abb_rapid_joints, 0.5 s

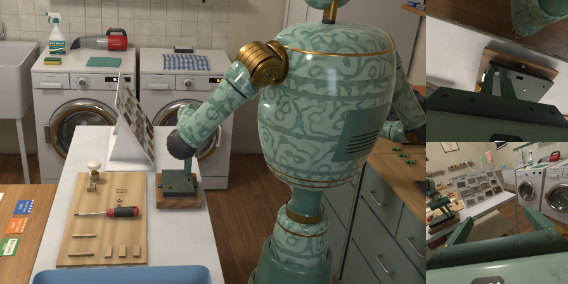R joints -35 22 8 116 -78 37 -103, 332 -237 196, 80 58 -14, 58 -81 -1, 110. L joints 19 36 -42 101 73 -109 -37, 365 240 71, 1 0 -100, -92 38 0, 16. Torso joints 487. Base. Camera -981 1098 910, 74 -53 -41, -56 -83 6
T_ROB_R: MoveAbsJ [-34.5,22.0,7.5,116.4,-77.8,37.0,-103.0], vmax, fine, tool0;
T_ROB_R: g_MoveTo 110.0;
T_ROB_L: MoveAbsJ [19.4,36.3,-42.0,101.1,73.0,-109.0,-37.5], vmax, fine, tool0;
T_ROB_L: g_MoveTo 15.5;
Set_torso [486.6];
Set_base [0.0,0.0,0.0];

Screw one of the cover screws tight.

T_ROB_R: MoveAbsJ [-34.5,22.0,7.5,116.3,-77.8,37.0,-103.1], vmax, fine, tool0;
T_ROB_L: MoveAbsJ [14.9,31.1,-33.6,100.7,70.9,-115.2,22.7], vmax, fine, tool0;
